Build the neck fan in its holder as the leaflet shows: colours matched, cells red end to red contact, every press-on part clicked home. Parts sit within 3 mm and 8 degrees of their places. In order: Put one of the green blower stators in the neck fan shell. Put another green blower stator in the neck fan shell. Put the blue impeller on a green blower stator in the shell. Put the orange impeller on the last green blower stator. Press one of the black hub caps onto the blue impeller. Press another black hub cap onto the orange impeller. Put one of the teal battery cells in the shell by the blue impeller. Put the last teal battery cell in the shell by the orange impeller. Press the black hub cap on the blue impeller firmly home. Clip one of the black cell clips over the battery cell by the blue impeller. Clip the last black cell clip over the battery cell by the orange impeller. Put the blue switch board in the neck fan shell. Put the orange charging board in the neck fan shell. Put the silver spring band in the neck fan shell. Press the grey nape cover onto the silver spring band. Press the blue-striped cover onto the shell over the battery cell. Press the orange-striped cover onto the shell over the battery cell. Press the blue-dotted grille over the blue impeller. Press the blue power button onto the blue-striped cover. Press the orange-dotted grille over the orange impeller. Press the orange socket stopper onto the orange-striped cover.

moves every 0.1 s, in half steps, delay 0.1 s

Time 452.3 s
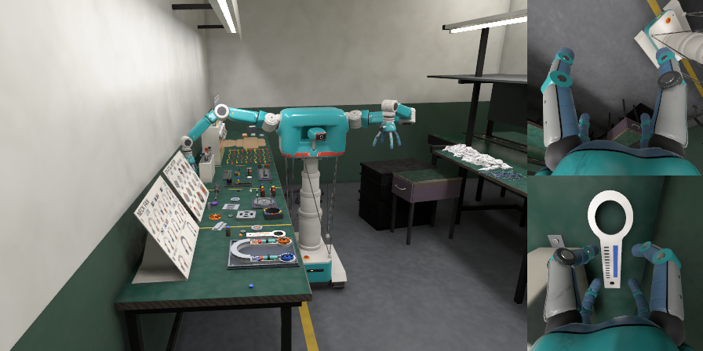C517 R376661797500600500424500565063t500462623i539500623m500538623r461500624e431566823 L671607750501600501400501494126t500573623i573500623m500427623r427500623e716575802

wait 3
R502506502
R506514505
R508522505
R508528505500502502500
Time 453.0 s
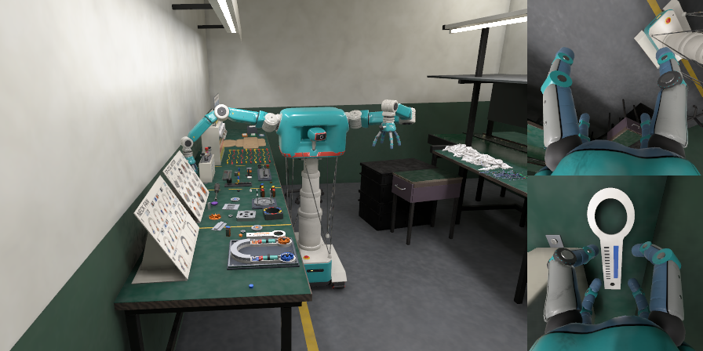C517 R377663798500600500424500565063t500462623i539500623m500538623r461500624e430567822 L671607750501600501400501494126t500573623i573500623m500427623r427500623e716575801

R504530502
R500526500
R500518500
R500510502
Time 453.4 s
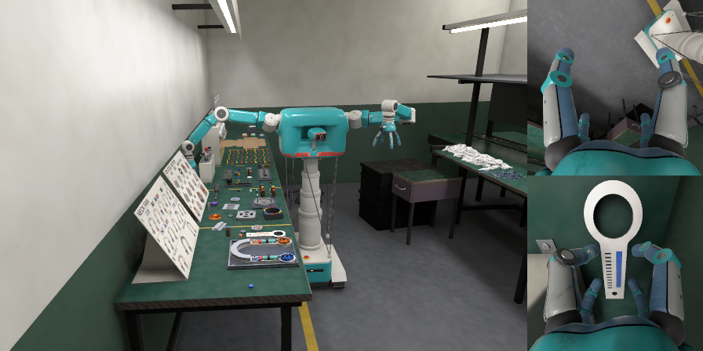C517 R377670798500600500425500566063t500462623i539500623m500538623r461500624e430570820 L671607750501600501400501494126t500573623i573500623m500427623r427500623e716575802

R500502502
hold
hold
R500498500t500506500i495500500m500495500r506500500
hold
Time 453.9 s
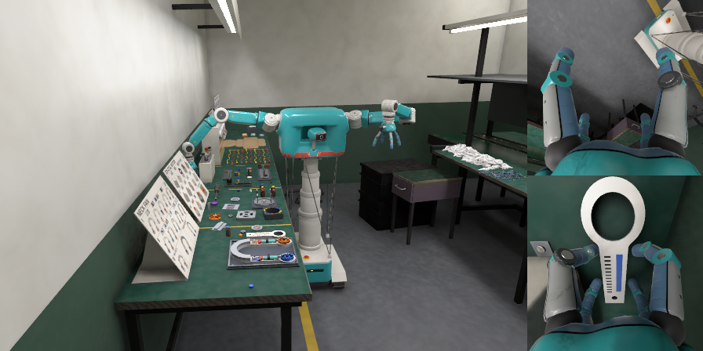C517 R377671798499600500425500566061t500463623i538500623m500538623r462500624e430570820 L672607750501600501400501494126t500573623i573500623m500427623r427500623e716575802

Rt500506500i495500500m500495500r506500500
Rt500506500i494500500m500495500r506500500
Rt500506500i494500500m500495500r506500500
Rt500501500i497500500m500494500r506500500
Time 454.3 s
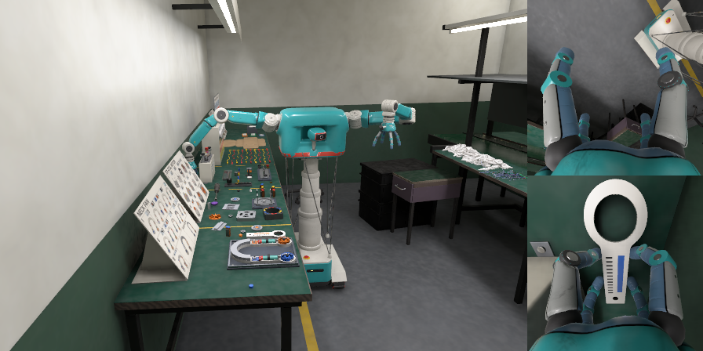C517 R377671798499600500425500566049t500469624i532500624m500532624r469500624e430570820 L672607750501600501400501494126t500573623i573500623m500427623r427500623e716575802

Rt500506498i493500498m500493498r507500498
Rt500516494i479500492m500479492r520500492
Rt500525488i467500483m500468484r532500483
Rt500526487i464500481m500465481r535500480
Rr534500482
Rm500466482r533500482
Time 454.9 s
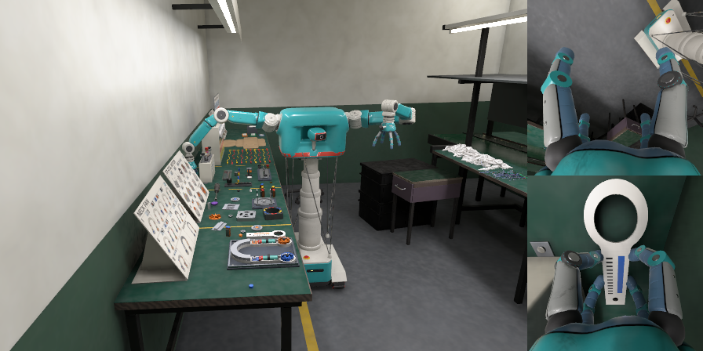C517 R377671798499600500425500566044t500472623i530500623m500530622r472500622e430570820 L671607750501600501400501494126t500573623i573500623m500427623r427500623e716575801

Ri466500482
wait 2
R500490500
R500476502
R502442502
R502408500
R502390500500498498500
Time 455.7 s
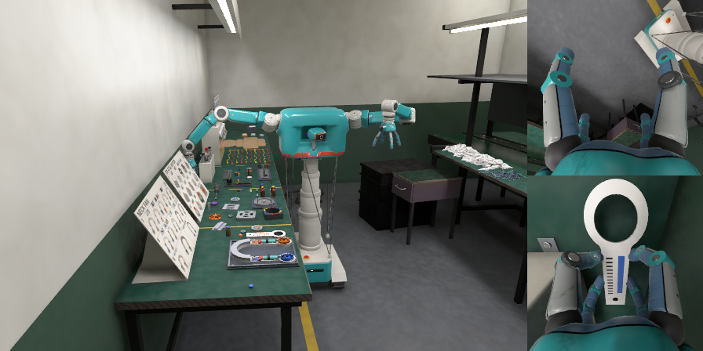C517 R377660798499600500425499566044t500472623i530500623m500530622r472500622e431563825 L671607750501600501400501494126t500573623i573500623m500427623r427500623e716575801

R502390502e513458553
R500390502e513468553
R500390502
R502390500500500500500
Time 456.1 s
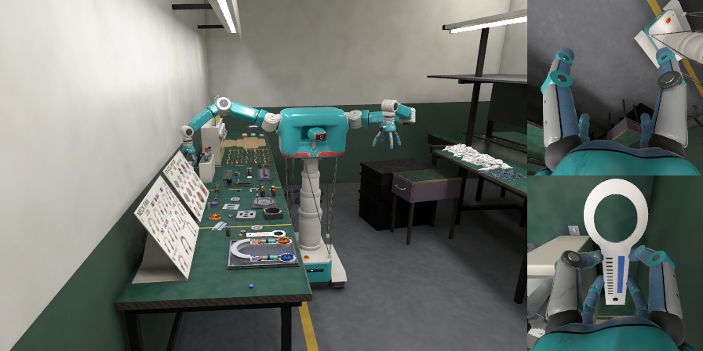C517 R377639798500600500424500566044t500472623i530500623m500530622r472500622e434555836 L671607750501600501400501494126t500573623i573500623m500427623r427500623e716575801

R504392498500498500500
R519402486500494500500
R537418471500486500500
R561448454500478500500
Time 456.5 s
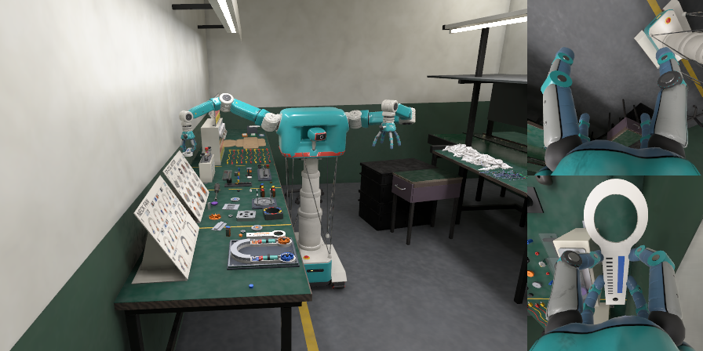C517 R382615795500600500421500562044t500472623i530500623m500530622r472500622e437550842 L671607750501600501400501494126t500573623i573500623m500427623r427500623e716575801

R576478441500470500500
R583494436500468500500
R585498434500468500500e496506496
R585498434500468498500
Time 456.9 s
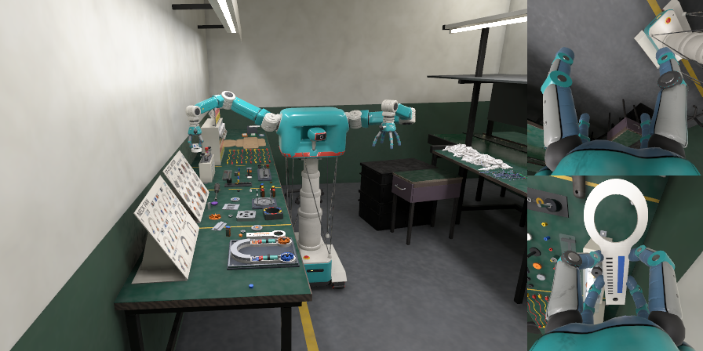C517 R399613781499600500410499543044t500472623i530500623m500530622r472500622e438549843 L672607750501600501400501494126t500573623i573500623m500427623r427500623e716575801

R585498434500468498500
R585498434500468500500m501466482
R585498434500468500500m501466482
R583498436500470500500m501466482
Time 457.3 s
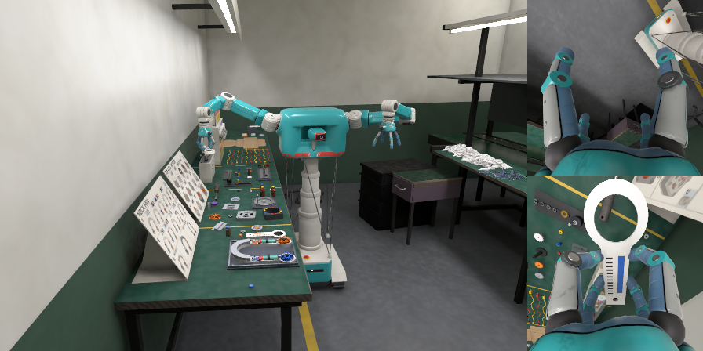C517 R415613768499600500403499523044t500472623i530500623m500530622r472500622e436551837 L672607750501600501400501494126t500573623i573500623m500427623r427500623e716575801

R583498436498470500500m501466482
R583498436498468498500m501466482
R583498436500468498500m501466482
R583498434500468500500m502466482
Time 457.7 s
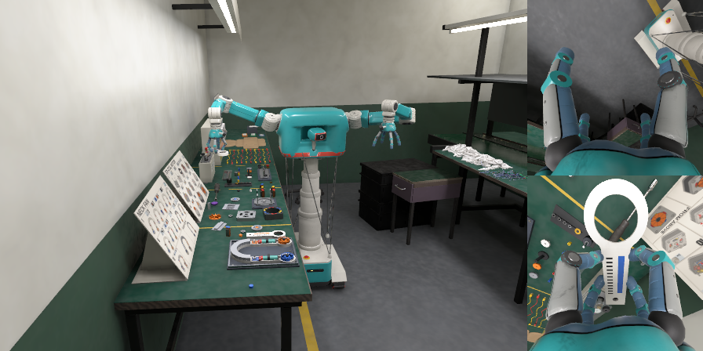C517 R433613754500600500400500499044t500472623i530500623m500530622r472500622e434556825 L672607750501600501400501494126t500573623i573500623m500427623r427500623e716575802

R583496432500468500500m502466482
R585496434500468500500m502466482
R585498434498468500500m502466482e510528417
R583498434498468500500m502466482e518522413
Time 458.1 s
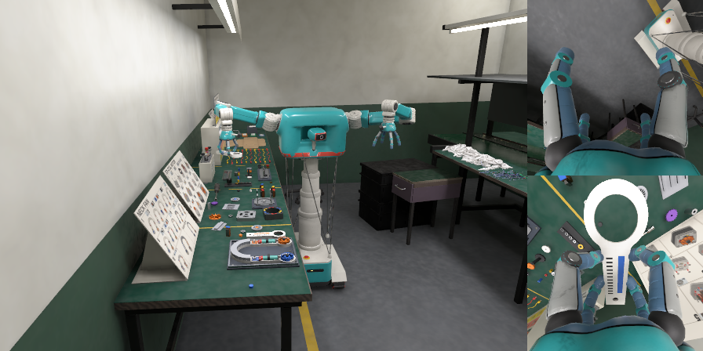C517 R451613739500600500403500476044t500472623i530500623m500530622r472500622e434562808 L672607750501600501400501494126t500573623i573500623m500427623r427500623e716575802

R583496434500468500500m502466482
R583498434500470500500m502466482
R583498434498470500500m502466482
R585498434498468500500m502466482
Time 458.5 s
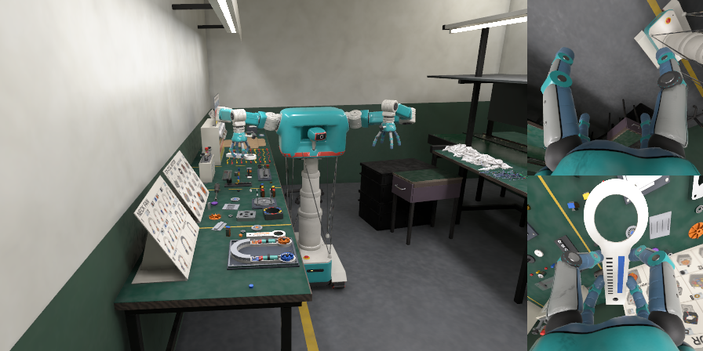C517 R472613722500600500413500451044t500472623i530500623m500530622r472500622e441567788 L671607750501600501400501494126t500573623i573500623m500427623r427500623e716575802

R585496436498468500500m502466482
R583496434500468500500m502466482
R581498435500470500500m502466482
R565498448498476500500m502466482
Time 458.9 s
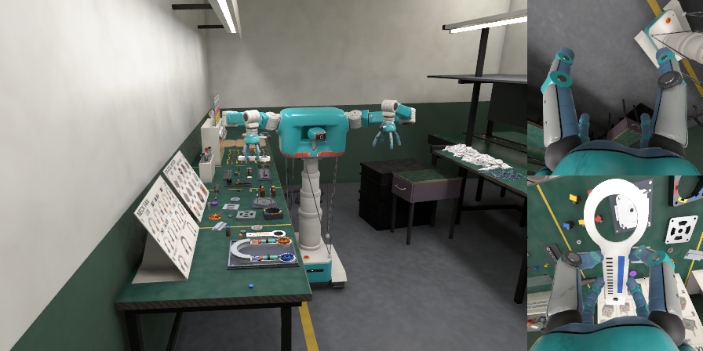C517 R488613709500600500425500434044t500472623i530500623m500530622r472500622e454571771 L671607750501600501400501494126t500573623i573500623m500427623r427500623e716575802

R548496464498482500500m502466482r533500483
R528496481498488500500m502466482
R513498491m502466482
R504498496m502466482
